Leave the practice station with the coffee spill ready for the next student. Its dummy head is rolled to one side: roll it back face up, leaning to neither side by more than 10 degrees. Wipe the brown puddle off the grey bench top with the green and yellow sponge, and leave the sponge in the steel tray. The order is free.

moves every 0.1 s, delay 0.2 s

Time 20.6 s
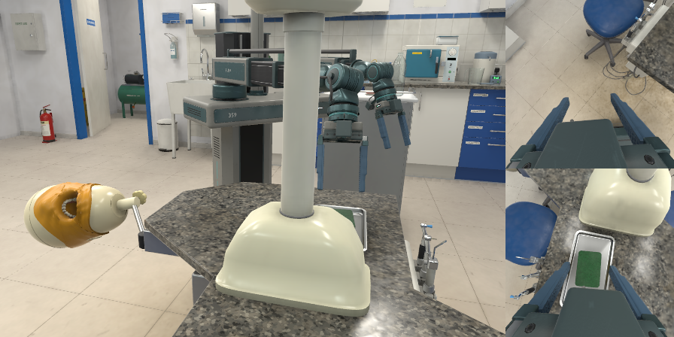C517 R548570444494591458401500515076e540512493 L616570548521591464413500450080e589512592

R463500507502497500460
R452500508502496500500
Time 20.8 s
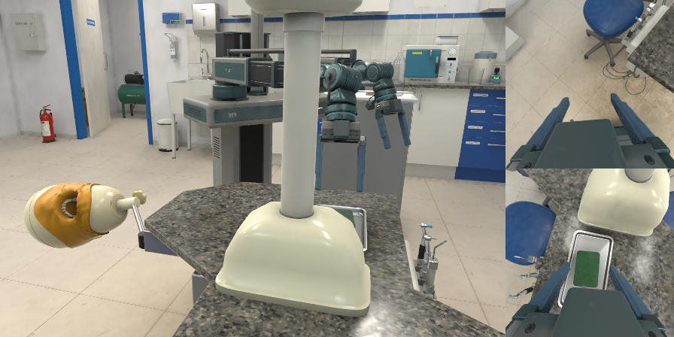C517 R544570444494591458401500513075e536512493 L616570548521591464413500450080e589512592

R446500509502496500460
R444501510503495501460
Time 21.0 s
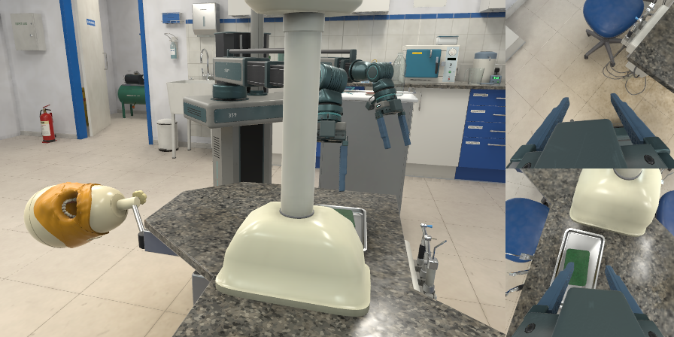C517 R537570446495591460401500511053e532512494 L616570548521591464413500450080e589512592

R444501510503495501464
R445501509503495501500
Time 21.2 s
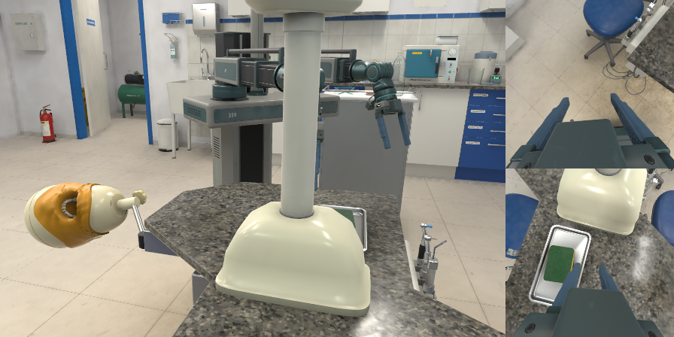C517 R522571448497592462400499507036e516512496 L616570548521591464413500450080e589512592

R445500509503496501500
R444500510503496500500
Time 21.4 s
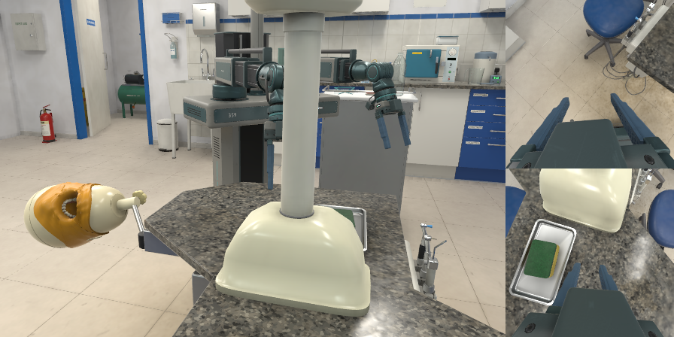C517 R514571449498593463400499504032e511512496 L616570548521591464413500450080e589512592

R445500510503495500500
R445500509503495501500 L500498501
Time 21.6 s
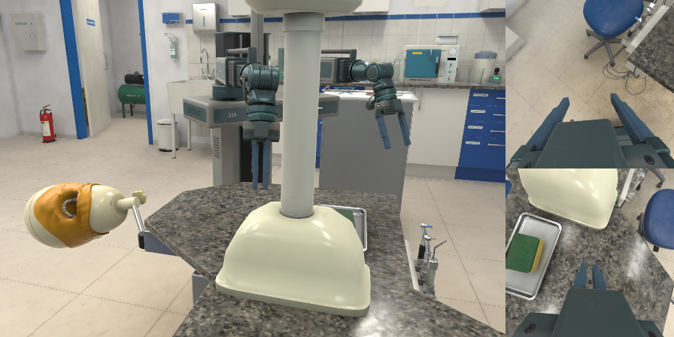C517 R502571451498594465400499501003e501512497 L616570548521591464413500450080e590512592

R444500509502496501500
R445500510502496501500
